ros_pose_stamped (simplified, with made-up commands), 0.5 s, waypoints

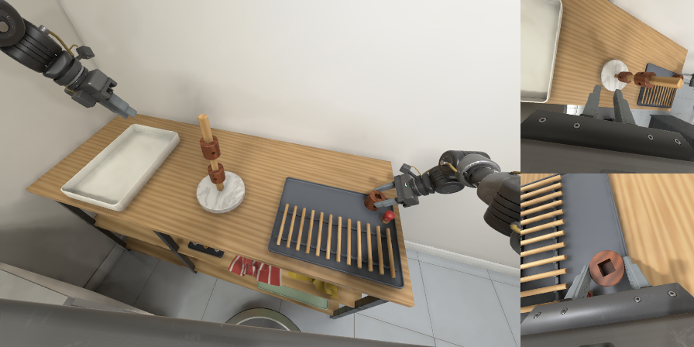R 598 -405 64, 12 63 -77, 98 -19 0, 57. L 593 426 392, 27 -36 -89, -19 -93 32, 24. Base. Camera 127 7 727, 64 6 -77, 9 -100 0
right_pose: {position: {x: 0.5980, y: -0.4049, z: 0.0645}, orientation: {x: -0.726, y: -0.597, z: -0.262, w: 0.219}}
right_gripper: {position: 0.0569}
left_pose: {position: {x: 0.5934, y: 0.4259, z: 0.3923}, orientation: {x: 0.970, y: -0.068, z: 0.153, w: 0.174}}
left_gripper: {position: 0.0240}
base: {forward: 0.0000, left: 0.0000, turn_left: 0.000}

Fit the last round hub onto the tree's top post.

right_pose: {position: {x: 0.6085, y: -0.3378, z: 0.1613}, orientation: {x: -0.726, y: -0.602, z: -0.247, w: 0.223}}
right_gripper: {position: 0.0470}
left_pose: {position: {x: 0.5932, y: 0.4260, z: 0.3925}, orientation: {x: 0.970, y: -0.068, z: 0.153, w: 0.174}}
